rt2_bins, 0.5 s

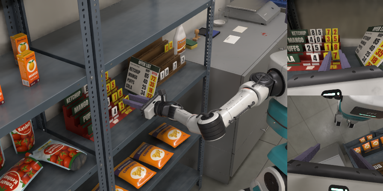R 334 -166 346, 0 0 -100, 0 100 0, 128. L 424 670 62, 84 54 -8, 54 -83 11, 31. Base. Camera -1036 1142 1040, 79 -30 -53, -37 -93 -3

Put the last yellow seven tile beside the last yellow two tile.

0 128 128 128 128 128 128 0 130 124 122 146 139 128 215 128 128 128
